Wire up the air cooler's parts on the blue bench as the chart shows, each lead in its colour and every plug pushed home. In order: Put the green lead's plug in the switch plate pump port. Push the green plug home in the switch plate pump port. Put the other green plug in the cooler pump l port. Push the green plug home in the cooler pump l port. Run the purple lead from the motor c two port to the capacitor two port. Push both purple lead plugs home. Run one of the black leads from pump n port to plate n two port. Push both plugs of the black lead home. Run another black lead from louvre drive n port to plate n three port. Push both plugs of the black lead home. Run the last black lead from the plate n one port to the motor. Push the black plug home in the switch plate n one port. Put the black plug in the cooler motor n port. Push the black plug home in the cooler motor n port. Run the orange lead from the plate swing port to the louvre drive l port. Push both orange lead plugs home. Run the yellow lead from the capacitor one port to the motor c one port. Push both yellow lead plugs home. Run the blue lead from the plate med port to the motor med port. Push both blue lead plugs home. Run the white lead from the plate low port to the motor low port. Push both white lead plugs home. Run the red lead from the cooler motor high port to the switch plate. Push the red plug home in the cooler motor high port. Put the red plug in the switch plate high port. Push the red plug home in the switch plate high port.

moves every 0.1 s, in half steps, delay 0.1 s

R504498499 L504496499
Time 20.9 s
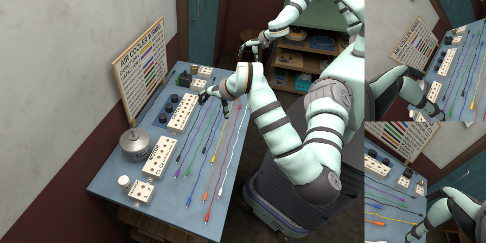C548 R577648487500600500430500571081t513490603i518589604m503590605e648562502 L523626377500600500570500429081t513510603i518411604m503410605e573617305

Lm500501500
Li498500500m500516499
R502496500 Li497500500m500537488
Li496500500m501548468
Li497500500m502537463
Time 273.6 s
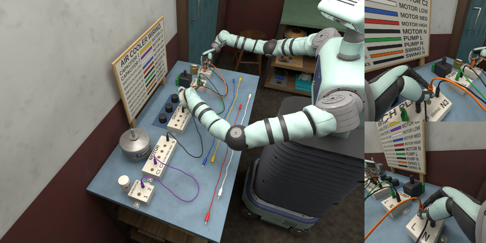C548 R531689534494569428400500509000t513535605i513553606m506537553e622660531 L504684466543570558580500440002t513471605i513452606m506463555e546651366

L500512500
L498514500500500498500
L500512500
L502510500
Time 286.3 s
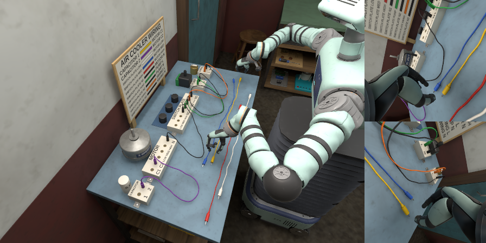C548 R583688519523592532407510536012t512522604i513557605m506536562e650644548 L529688379491593463593495465012t512478604i513443605m505464563e564637313

Le527590505
Le533596512
Le539600521
Le529572521
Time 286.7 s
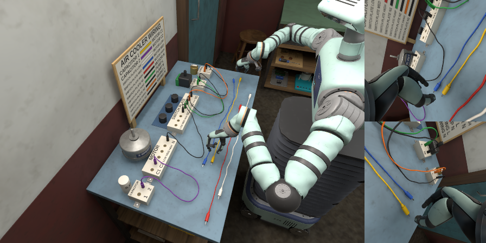C548 R583689519523592532407510536012t512522604i513557605m506536562e650645548 L529689379492593464593494465012t512478604i513443605m505464563e569652314

hold
hold
hold
R502502498506500499500 L502502502494500503500
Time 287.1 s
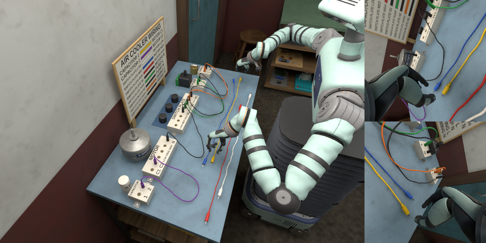C548 R583689519523592532407510536012t512522604i513557605m506536562e650645548 L529689379491593463593495465012t512478604i513443605m505464563e572661316

R502508498512498498500 L502508502489500506500
R500516498522498498500 L505516503482500510500
R501524496530498496500 L505522505474500513500
R501530494534498495500 L505530505470502516500
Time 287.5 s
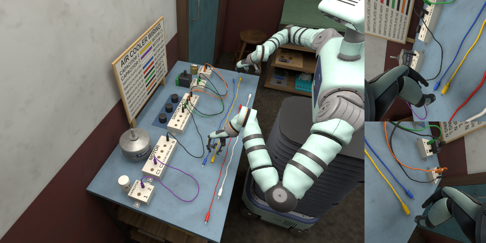C548 R583692519524587543407507536012t512522604i513557605m506536562e645650545 L529692379487587453594496465012t512478604i513443605m505464563e571665321

R499534496534498497500 L505534505472502516500
R501536496530496496500 L505536503474500515500
R503536495524498497500 L504536501480500512500
R503530495514498499500 L504530499487500509500
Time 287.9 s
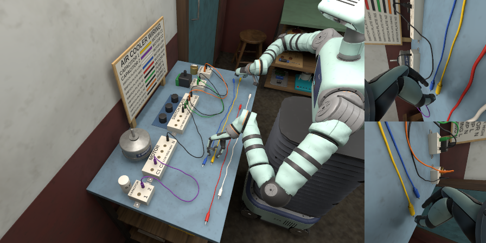C548 R583698519525575561407502535012t512522604i513557605m506536562e642658541 L529698380478575438594499465012t512478604i513443605m505464563e572671326

R502522498506498499500 L502522500
R502512498502500500500 L502514500
R502506500 L502506500
R502502500 L502502500
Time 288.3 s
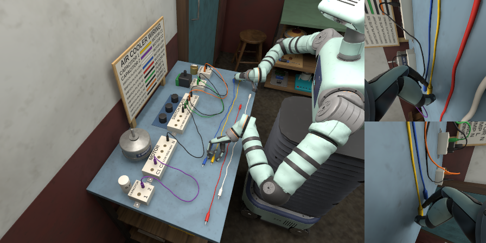C548 R583704519525571566406500535012t512522604i513557605m506536562e641662538 L529704380475571434594501465012t512478604i513443605m505464563e572672327

Lt501498500i500502500
Rt501500500 Lt501494499i501506499m500500498
L500502500500500498500t502490498i502511498m500500497
Rt502500500
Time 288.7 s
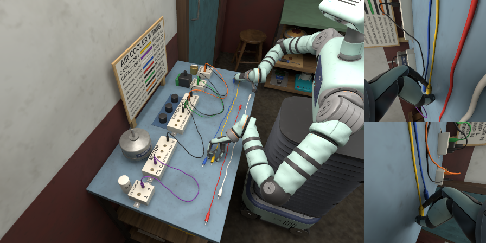C548 R583704519525571566406500535012t512522604i512557605m506536562e641662538 L529704380475571434594501465009t512475604i512443605m505464562e572672327

Rt502502500i501497500 Lm500500497
Rt501504500i501495500 Lt501494499i502511497m500500497
R502502500 Lt501495499
Rt501505500i501494500 Lt501494499i502511497m500500497
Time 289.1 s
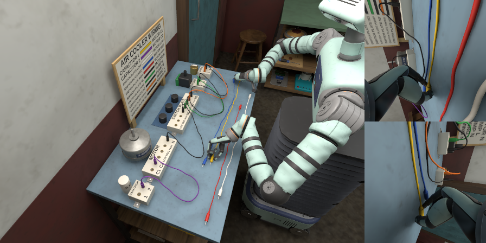C548 R583704519525571566406500535011t512522604i512556606m506536562e641662538 L529704380475570434594501465001t513469602i513447605m506464558e572672327

Rt501504500i501493500 Lt501494498i502511497
Rt501504500 Li502512497m500500497
Rt500504500i501491499 Lt501494498
Rt500504500i501489499 Li502512496
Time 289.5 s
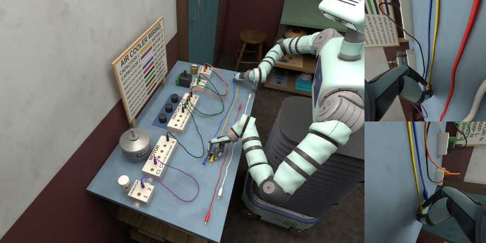C548 R583704519524570567406499535005t512527604i512554607m506536562e641662538 L529704380475570434594501465000t513468603i513448605m506464555e572672327

Rt501504500i502489499 Lt501493498i502513496m500499499
Rt501504500i502489498 Lm500499499
Rt501501499i502489497
Rt501506498i502485496m500500499
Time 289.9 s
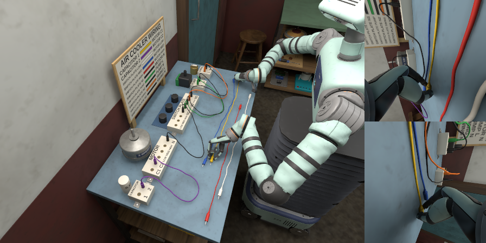C548 R583704519524570567406499535001t512530605i513552607m506536562e641662538 L529704380475570434594501465000t513468603i513448605m506463554e572672327

Rt501511496i503480494m500500497
Rt502513496i504479493
Rt502513496m500500497
Rt502514495m500500497 L504504497
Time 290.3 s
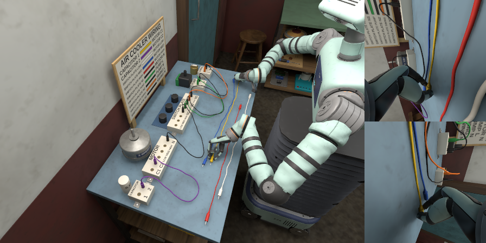C548 R583704519524570567406499535000t512530604i513549607m506536560e641662538 L529704380475570434594501465000t513468603i513448605m506463553e572672327

R505512495t501513495i500480492
Rm500500497
L502506498
hold
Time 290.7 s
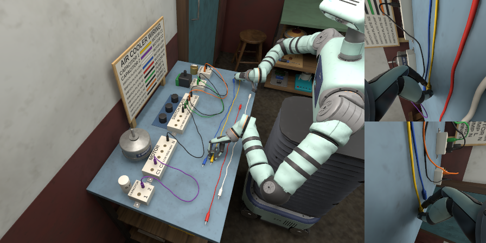C548 R582704519524570567406498535000t510530604i514549607m506536556e641662538 L529704380475570434594501465000t513468603i513448605m506463553e572672327

Rm500500498
hold
hold
Rt503513496m500501498
L504504497
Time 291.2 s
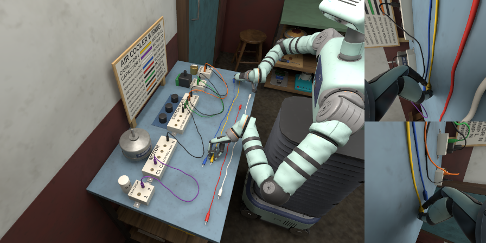C548 R582704518524570567406499535000t510530604i513549607m506536554e641662538 L529704380475570434594501465000t513468603i513448605m506463553e572672327

R506498501 L504496497
R508490498 L506488499
R509476496496500499500 L510476500504500497500t501491497m500499499
R511466492490498502500t502512496i502484494 L514466499509502496500t500494499i501507498e502494491
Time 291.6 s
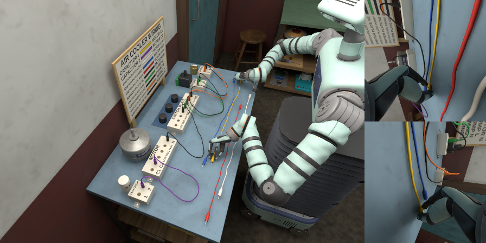C548 R583703518525571566406500535001t510529604i514547607m506537553e641662538 L530703380476571434594500465000t513469603i513450605m506463553e573673327

R514466489482498503500t502511497i501486495 L520466498514502489500t500495499i501506498e501486484
R516470489474498503500t502512496i501485494 L522470496519502484500t500496499i501505499m500500501e502484479
R516476489469498498500t502511497i501486495 L520476496522502477500t500495498i501506498
R514480489466500494500t503513496i503485495 L518482499521502473500t501493498i501507498
